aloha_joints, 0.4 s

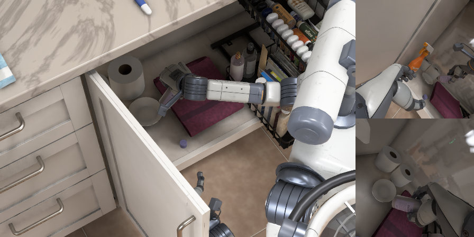R joints 18 12 -25 88 -23 -79 48, 502 -213 151, 2 -26 -97, 89 -44 14, 32, tips 15 22 124, 23 71 125, 6 69 125, -10 43 56, -22 42 51. L joints -13 21 -35 84 20 17 71, 367 13 115, 34 -90 -28, -93 -36 -1, 66, tips 15 -6 125, 21 -87 125, 4 -87 125, -12 -88 122, -28 -90 109. Torso joints 55. Camera 41 672 1585, 24 -47 -85, -91 -42 -2
[-0.229, 0.372, -0.604, 1.461, 0.355, 0.291, 1.244, 0.69, 0.015, -0.006, 0.125, 0.021, -0.087, 0.125, 0.004, -0.087, 0.125, -0.012, -0.088, 0.122, -0.028, -0.090, 0.109, 0.315, 0.212, -0.444, 1.542, -0.409, -1.383, 0.841, 0.34, 0.015, 0.022, 0.124, 0.023, 0.071, 0.125, 0.006, 0.069, 0.125, -0.010, 0.043, 0.056, -0.022, 0.042, 0.051, 0.055]

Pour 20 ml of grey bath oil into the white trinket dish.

[-0.231, 0.373, -0.603, 1.465, 0.355, 0.289, 1.243, 0.70, 0.015, -0.006, 0.125, 0.021, -0.088, 0.125, 0.004, -0.087, 0.124, -0.012, -0.088, 0.122, -0.028, -0.090, 0.109, 0.461, 0.175, -0.550, 1.170, -0.339, -1.052, 1.169, 0.18, 0.017, 0.047, 0.117, 0.022, 0.057, 0.122, 0.005, 0.058, 0.121, -0.011, 0.043, 0.056, -0.022, 0.042, 0.051, 0.054]
